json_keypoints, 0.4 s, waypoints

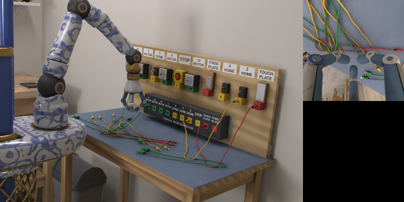R 435 -79 123, 2 -5 -100, 23 -97 6, 17, tips 0 -17 133, 14 8 133, -14 8 133. Base. Camera -687 -1415 582, 66 72 -23, 74 -66 7
{"arm": {"points": [432.8, -72.9, 242.9, 430.5, -61.2, 122.1, 438.9, -97.2, 124.1], "thumb": [0.0, -16.9, 132.7], "index": [14.3, 8.1, 132.7], "middle": [-14.0, 8.1, 132.5]}, "base": [0.0, 0.0, 0.000]}

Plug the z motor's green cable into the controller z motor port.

{"arm": {"points": [403.9, -151.0, 191.9, 404.9, -132.4, 71.9, 403.0, -169.5, 71.9], "thumb": [0.0, -16.5, 132.5], "index": [14.7, 7.8, 132.5], "middle": [-14.2, 8.2, 132.6]}}
